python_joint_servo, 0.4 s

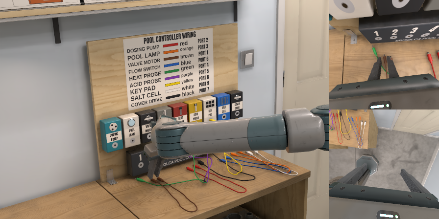R joints -9 135 42 93 -41 108 -147, 424 -377 560, 0 0 -100, 0 -100 0, 128. L joints 82 53 -95 86 68 -60 45, 758 416 37, 42 4 -91, 8 -100 0, 21. Torso joints 664. Base. Camera -643 1184 783, 82 -49 -29, -53 -85 -5
right.servo_j([-0.163, 2.355, 0.742, 1.619, -0.720, 1.893, -2.571])
right.gripper.move(0.128)
left.servo_j([1.439, 0.921, -1.652, 1.496, 1.192, -1.046, 0.779])
left.gripper.move(0.021)
torso.move(0.664)
base.move(0.000, 0.000, 0.000)

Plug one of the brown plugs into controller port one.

right.servo_j([-0.161, 2.351, 0.740, 1.629, -0.721, 1.887, -2.567])
left.servo_j([1.418, 0.860, -1.670, 1.379, 1.200, -0.998, 0.757])
torso.move(0.667)
